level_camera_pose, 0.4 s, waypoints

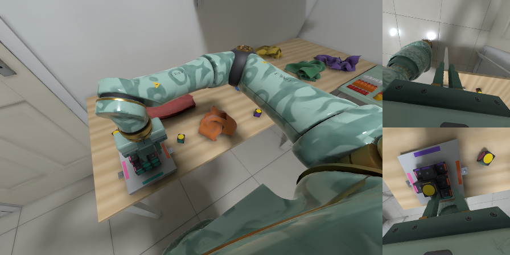R -122 361 178, 0 100 1, 87 0 50, 36. L -387 269 -26, 0 100 -1, -43 1 90, 12. Base. Head -30 52. Camera 451, 0 79 61, 100 0 0
R469590295500600501587500550036 L403567243500600499457501590012 B500500500 E500500

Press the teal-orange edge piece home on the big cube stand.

R474591297500600500587500550036
